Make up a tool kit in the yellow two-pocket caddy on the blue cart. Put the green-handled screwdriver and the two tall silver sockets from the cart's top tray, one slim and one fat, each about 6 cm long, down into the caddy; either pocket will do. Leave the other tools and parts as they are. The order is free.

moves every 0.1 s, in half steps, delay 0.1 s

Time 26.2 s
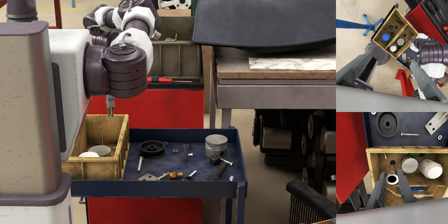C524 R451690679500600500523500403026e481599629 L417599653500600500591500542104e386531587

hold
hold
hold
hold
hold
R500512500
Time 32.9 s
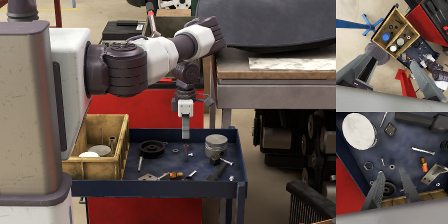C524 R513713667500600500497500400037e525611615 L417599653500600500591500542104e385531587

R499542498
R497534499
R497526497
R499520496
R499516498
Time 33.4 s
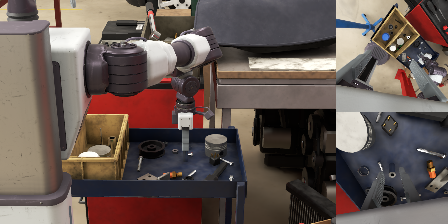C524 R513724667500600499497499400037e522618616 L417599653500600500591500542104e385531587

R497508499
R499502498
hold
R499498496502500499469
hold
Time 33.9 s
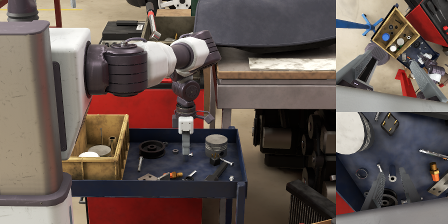C524 R514727667500600500497500400037e521620616 L417599653500600500591500542104e385531587

hold
hold
hold
hold
hold
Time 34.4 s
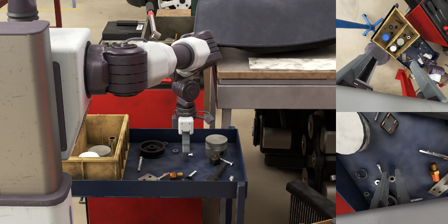C524 R514727667500600500497500400016e522620616 L417599653500600500591500542104e385531587

hold
hold
hold
R499480498
R497460499
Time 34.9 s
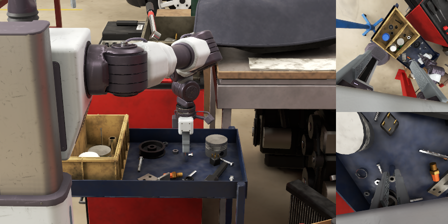C524 R513727667500600500497500400015e522620616 L417599653500600500591500542104e385531587

R497440497
R494426496e511450496
R491410492e513440496
R487400492498500501500e509436495
R478400486e511440490
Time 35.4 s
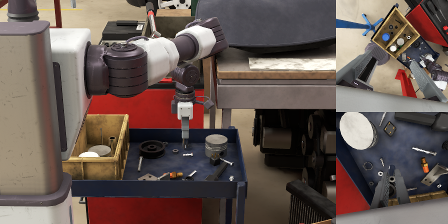C524 R512708666500600501497501400015e527605613 L417599653500600500591500542104e385531587

R468406479
R449424467
R428444457e497458497
R415472448e491470503
R409490448e481486513
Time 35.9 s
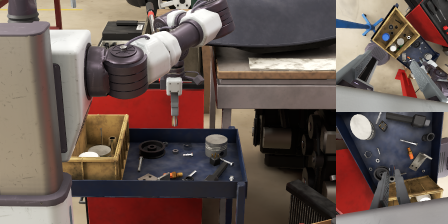C524 R502689660500600501497501400015e529595611 L417599653500600500591500542104e386531587

R410500446e480500515
R410502446e475504519
R409502444e465492522
R408500445e453486529
R408502445e447490530
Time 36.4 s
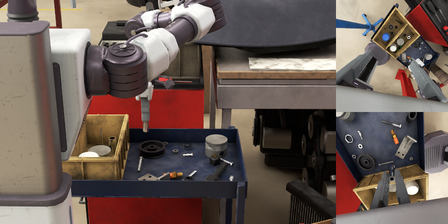C524 R477689644501600500497500400015e521591616 L417599653500600500591500542104e386531587

R408504446e443500532
R415504448e441504531
R423504452
R444504464
R460502475
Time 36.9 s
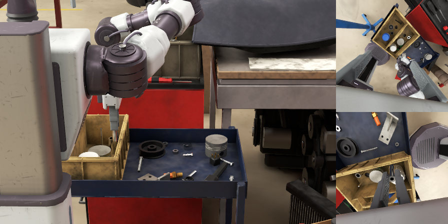C524 R457690632501600500497500400015e508591622 L417599653500600500591500542104e386531587

R478500486
hold
hold
hold
hold
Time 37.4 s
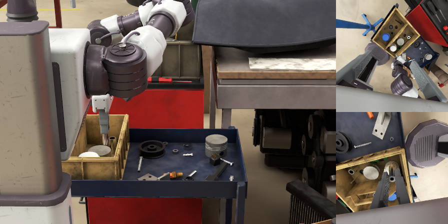C524 R451690628500600500497500400015e504592624 L417599653500600500591500542104e386531587

R499518498
R499538498
R500560500
R500572500
R499578498e490558508
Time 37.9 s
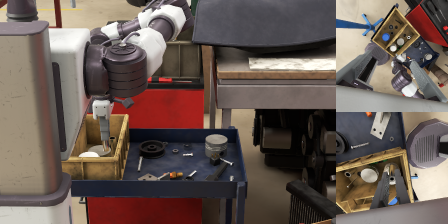C524 R452700628500600499497499400015e503601625 L417599653500600500591500542104e386531587

R499574498
R499566498
R499560498
R499548498
R499536498
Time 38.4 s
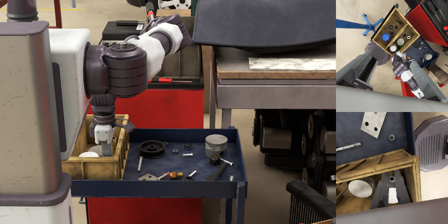C524 R452718628500600499497499400015e501613626 L417599653500600500591500542104e386531587

R499528498
R499524498
R499514498
R499502498502500499510
R499498498
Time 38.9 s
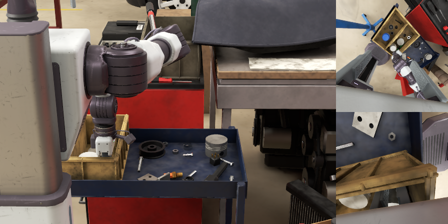C524 R452725629500600500497500400015e500619626 L417599653500600500591500542104e386531587

hold
hold
hold
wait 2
R499480498
R499458498
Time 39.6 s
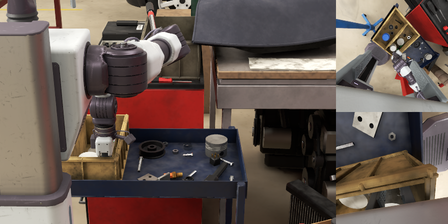C524 R452725628501600500497500400025e500619626 L417599653500600500591500542104e386531587

R499432498e505448503
R499412498498500501524e509432501
R497398499e509424497
R497396499e508420493
R499398498
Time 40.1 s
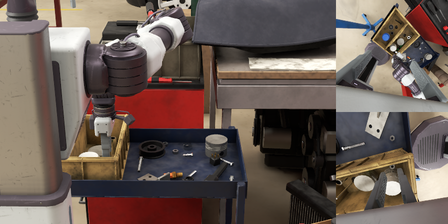C524 R452707628500600500497500400031e503604626 L417599653500600500591500542104e385530587

R499404498
R499424496
R499450498
R497474499500500500500
hold
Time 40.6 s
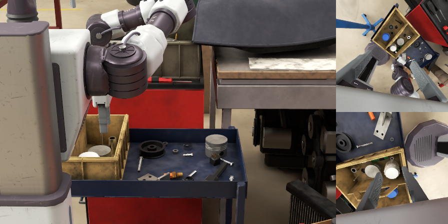C524 R452685628500600500497500400049e505588623 L417599653500600500591500542104e386531587

hold
hold
hold
hold
hold
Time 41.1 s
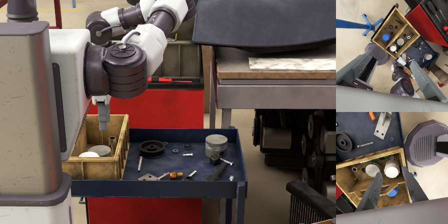C524 R452684628500600500497500400049e505588622 L417599653500600500591500542104e386531587

hold
hold
hold
hold
hold
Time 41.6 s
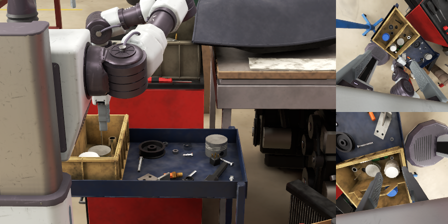C524 R452684628500600500497500400049e505588622 L417599653500600500591500542104e386531587

done
